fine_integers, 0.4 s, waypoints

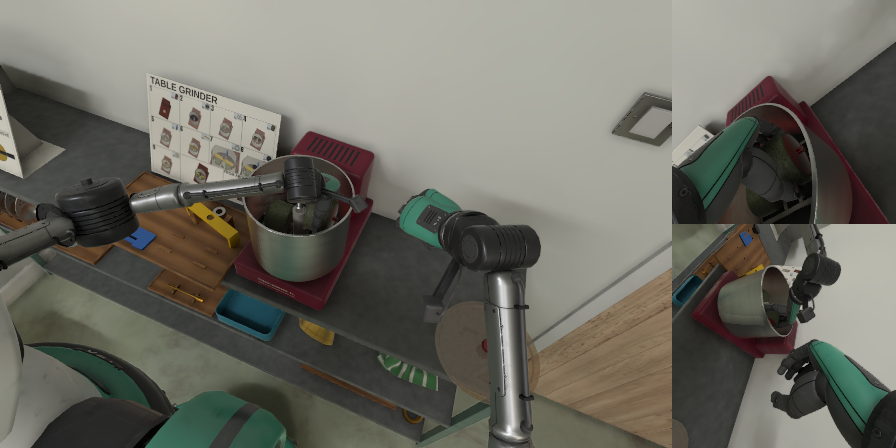R 474 -329 358, 53 -21 -82, 37 93 -1, 26, tips 15 26 124, 21 67 125, 4 67 125, -13 68 122, -27 70 109. L 556 -118 223, 0 3 -100, -100 3 0, 78, tips 15 -2 125, 21 -96 127, 4 -95 126, -13 -94 122, -28 -94 107. Base. Camera 68 -275 833, 60 16 -78, 34 -94 8
47444,-32909,35846,4740,24994,-1578,2612,1485,2612,12430,2115,6715,12542,414,6733,12489,-1298,6837,12159,-2694,7025,10893,55588,-11763,22295,-21734,22383,312,7796,1506,-225,12512,2056,-9588,12701,398,-9456,12572,-1287,-9445,12175,-2786,-9412,10696,0,0,0

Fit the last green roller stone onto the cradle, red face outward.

47388,-32881,35904,4737,24987,-1583,2604,1466,2595,12431,2167,6733,12543,366,6800,12492,-1291,6790,12166,-2734,7114,10922,55640,-11496,17246,-21782,22384,293,6296,1596,-4724,11807,2100,-7617,12903,404,-8017,12465,-1257,-8831,12156,-2790,-9416,10694,1,-1,2
